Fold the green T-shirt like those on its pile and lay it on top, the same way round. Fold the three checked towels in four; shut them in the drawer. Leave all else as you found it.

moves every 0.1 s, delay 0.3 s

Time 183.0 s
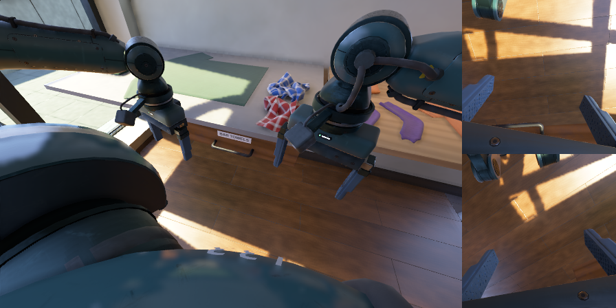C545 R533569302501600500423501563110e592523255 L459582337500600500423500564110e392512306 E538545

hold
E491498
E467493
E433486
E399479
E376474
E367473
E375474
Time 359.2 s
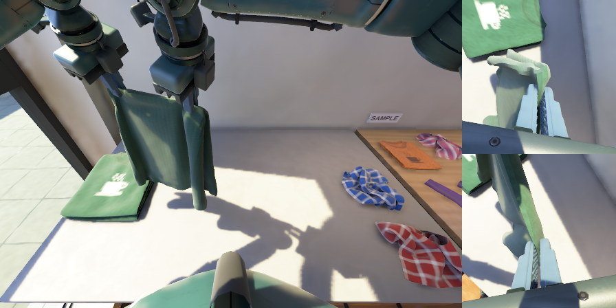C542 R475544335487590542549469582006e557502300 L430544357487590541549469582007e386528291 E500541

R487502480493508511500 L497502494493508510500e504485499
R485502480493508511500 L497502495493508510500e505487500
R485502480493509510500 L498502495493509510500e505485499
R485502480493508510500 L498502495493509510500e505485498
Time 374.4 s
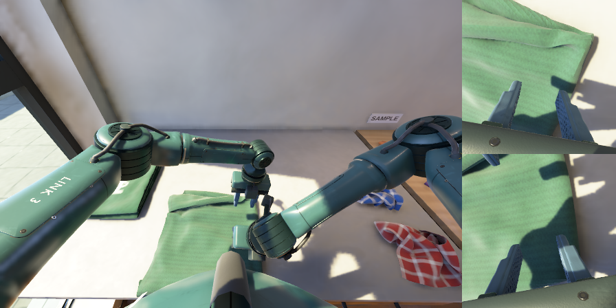C542 R508632305486593534599516498045e581547306 L508632333484599496599516498045e451552311 E500541

hold
hold
hold
hold
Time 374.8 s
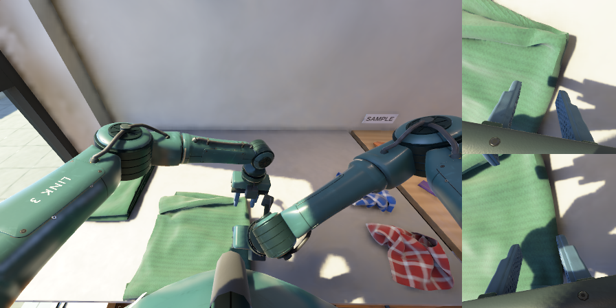C542 R508632305486593534599516498045e580547306 L508632333484599496599516498045e450552311 E500541

R501501500 L501501500
R502504500 L502504499
R504509500 L504509498
R505515501 L505515497
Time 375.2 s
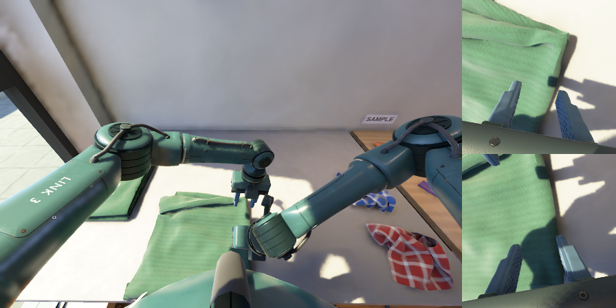C542 R508632305486593534599516498045e580547306 L508632333484599496599515498045e450552311 E500541

R505519500 L505519496
R504521501e500513498 L504522496
R502521500e499512499 L501522499
R499520500e495514499 L499520500
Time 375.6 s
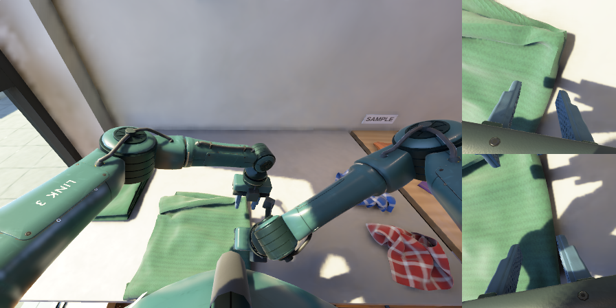C542 R509635305486593534599516498045e581549305 L510635332485599496599515498045e452555311 E500541

R498517499e495513499 L498517500
R497513500e495509500 L497513500500500500500
R498509500 L497509500
R498505500 L498505500
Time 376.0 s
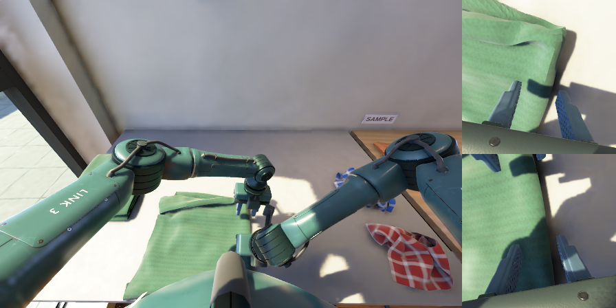C542 R510645305486593534599516498045e580556304 L510645331484599495599515498045e455561308 E500541

hold
hold
hold
R500500500
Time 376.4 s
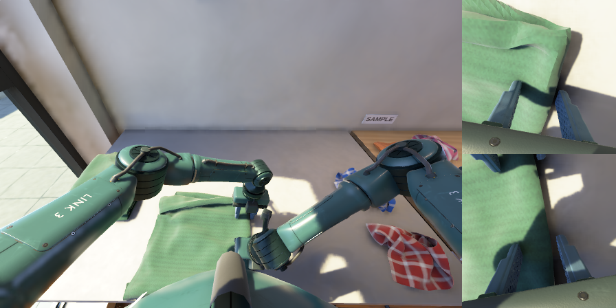C542 R509648305486593534599516498045e579558304 L510648331484599495599515498045e455563308 E500541

R500501500 L500501500
R500502501 L500502500
R500502501 L500503500
R500502501 L499503500
R500502500 L499503500
R499502500 L499503499
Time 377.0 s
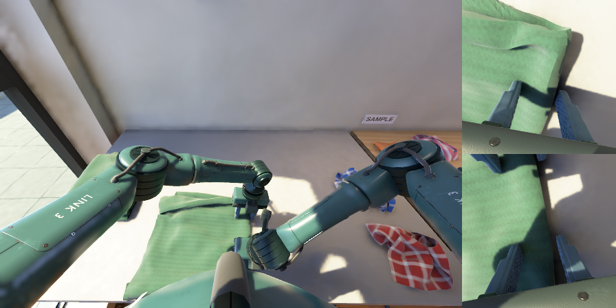C542 R509649306486593535599516498045e579559304 L510649331484599495599515498045e455563308 E500541

R499502501 L500503499
R500502501
L500502500
R500501500500500500496 L500502500500500500496
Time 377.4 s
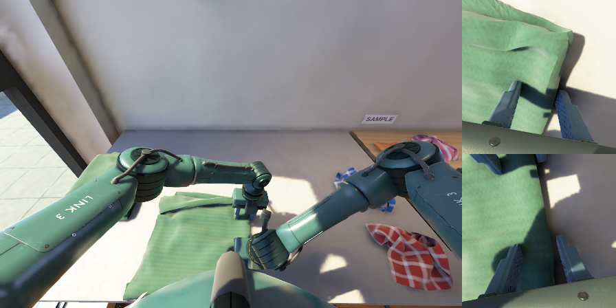C542 R509650306486593535599516498045e579559304 L509650331484599495599516498045e455564308 E500541

R500502500
R500502500500500500495 L500501500500500500494
L500502500
hold
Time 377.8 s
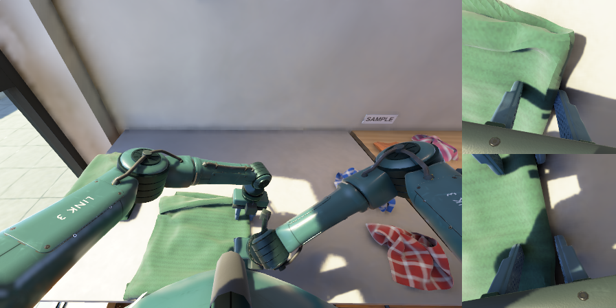C542 R509650306486593535599516498041e579559304 L509650331484599496599516498041e455564308 E500541

R501502501
R501502501500501500494 L501502500499500499494
hold
R500502501
hold
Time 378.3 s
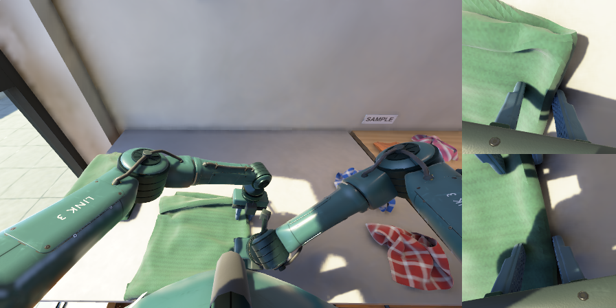C542 R509650306486593535599516498032e579559304 L509650332484599496599516498031e455564308 E500541

R500502501500500499495 L501503500500500500494
hold
hold
R501503501 L500502500
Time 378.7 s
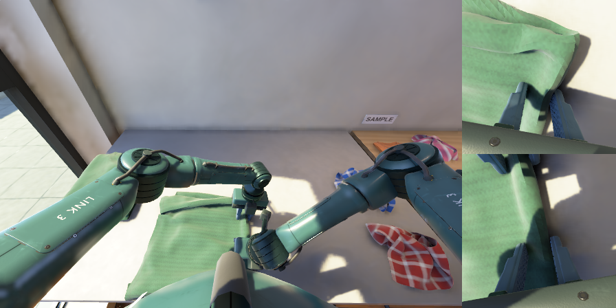C542 R509650306486593535599516498026e579560304 L509650332484599495599516498026e456564308 E500541

R501503501499500500494 L500502500500500499494
hold
L500503500
hold
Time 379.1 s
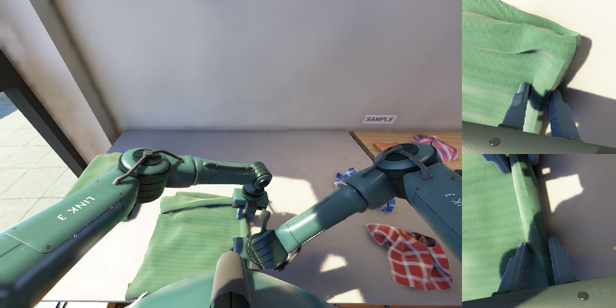C542 R508650306485593535599516498020e579560304 L509650332484599495599516498021e455564308 E500541

R502502500500500499495 L500503500499500500493
R502503500
L500503500
hold
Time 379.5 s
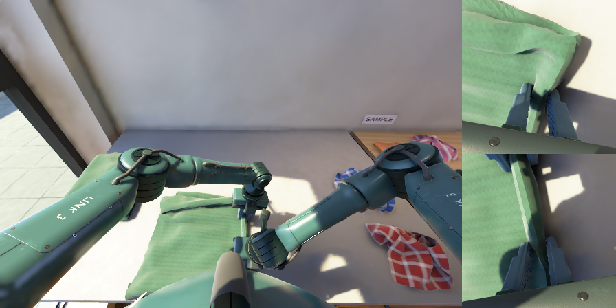C542 R508650306485593534599517498016e579560304 L509650332484599496599516498017e455564308 E500541

R501503501500500499494 L499503500500500499494
hold
L499503500
L500503500
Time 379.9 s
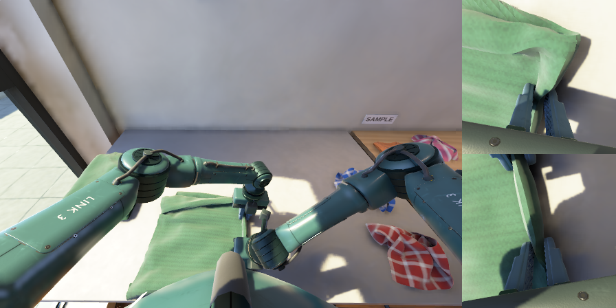C542 R508650306485593535599516498011e579560304 L509650332484599495599516498011e455564308 E500541

R502502500500500499497 L500503500500499500496
L500503500500499500504
R501503500
L500502500
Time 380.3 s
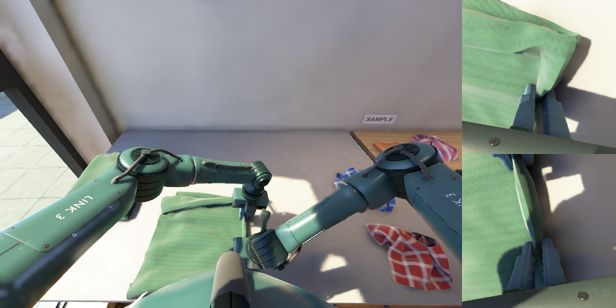C542 R508650306485593535599516499007e579560304 L509649332484599495599516498007e455563308 E500541

hold
hold
L500503500499500500490
hold
hold
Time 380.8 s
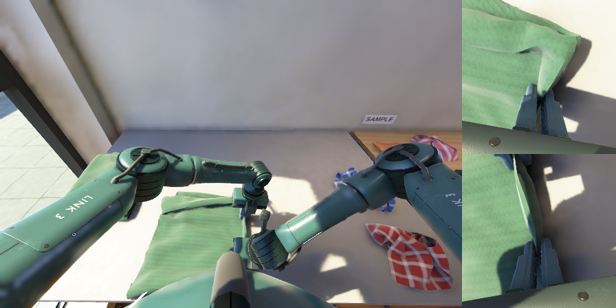C542 R508650306486593535599516499007e579560304 L509649332484599495599516498007e455563308 E500541

hold
hold
R501503501
hold
hold
R501503500
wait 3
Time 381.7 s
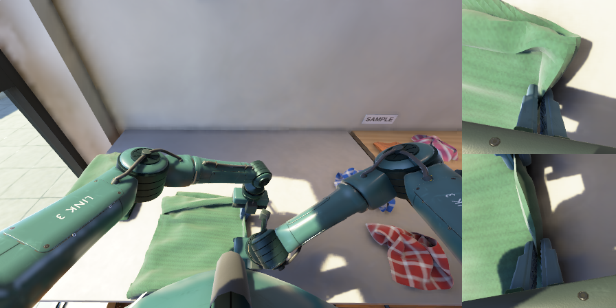C542 R508650306486593535599516499007e579560304 L509649332484599495599516498006e455564308 E500541

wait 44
R498496499499501500500 L497496499
R494488499 L493489499500501500500
R489478499499500499500 L487480500
R484471499500500499495e487482508 L483472501500500499500
R482469500500499498500 L481470501500499498500
R480470500500498498500 L479470500500498498500
